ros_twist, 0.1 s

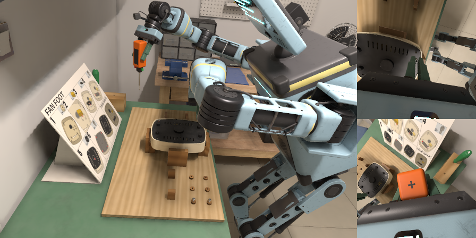R 620 -257 1104, 37 39 -84, 72 -70 0, 42. L 370 -39 946, -2 -8 -100, -100 6 2, 8. Base. Camera 572 849 1450, -11 -86 -50, -99 8 9

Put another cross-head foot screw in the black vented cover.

right_twist: {linear: {x: 0.000, y: 0.000, z: 0.000}, angular: {x: 0.00, y: 0.00, z: 0.00}}
right_gripper: {position: 0.032}
left_twist: {linear: {x: 0.002, y: -0.029, z: -0.049}, angular: {x: 0.00, y: 0.00, z: 0.00}}
left_gripper: {position: 0.000}
cmd_vel: {linear: {x: 0.000, y: 0.000}, angular: {z: 0.00}}
